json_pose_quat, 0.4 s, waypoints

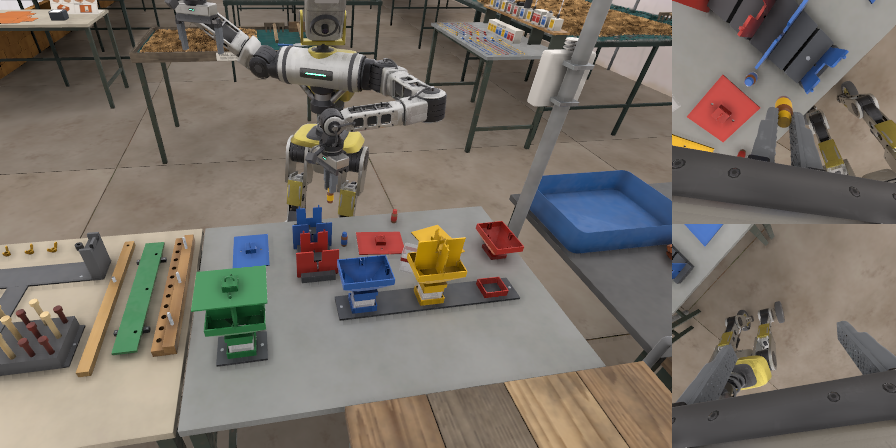R 302 -298 1317, 0 0 -100, 0 -100 0, 110. L 440 158 994, 0 0 -100, -60 -80 0, 15. Base. Camera 1424 452 1651, -76 -21 -61, -29 96 3
{"right": {"position": [0.302, -0.298, 1.317], "rotation": [0.000, 1.000, -0.001, 0.000], "gripper": 0.110}, "left": {"position": [0.440, 0.158, 0.994], "rotation": [0.002, 0.950, -0.314, 0.001], "gripper": 0.015}, "base": [0.000, 0.000, 0.000]}

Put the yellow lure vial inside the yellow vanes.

{"right": {"position": [0.303, -0.298, 1.317], "rotation": [0.000, 1.000, -0.001, 0.001]}, "left": {"position": [0.439, 0.158, 0.994], "rotation": [0.001, 0.949, -0.314, 0.001], "gripper": 0.010}, "base": [0.000, 0.000, 0.155]}
